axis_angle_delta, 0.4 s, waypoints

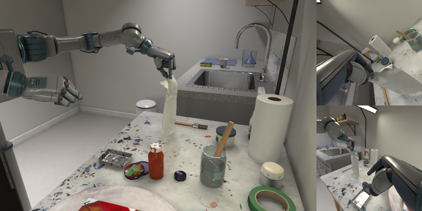R 415 79 270, -6 68 -73, 87 39 30, 9, tips 15 28 122, 15 67 123, 6 37 87, -9 32 78, -19 32 71. L 574 431 276, 22 18 -96, -94 -22 -26, 0, tips 14 -41 123, 19 -51 120, 7 -33 71, -8 -29 64, -17 -31 57. Camera 916 -322 476, -43 82 -37, 89 46 -2

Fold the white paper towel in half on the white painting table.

right thumb: 0.0 -0.1 0.0; index: 0.0 0.0 0.0; middle: 0.0 0.0 0.1; ring: 0.0 -0.1 -0.1; little: 0.0 0.0 0.1
left position: -2.0 -0.6 -2.3; gripper: 0.0; thumb: 0.3 -1.5 -0.6; index: 0.1 0.8 -0.3; middle: 0.1 0.0 -0.1; ring: -0.1 -0.1 -0.1; little: 0.1 0.0 0.1
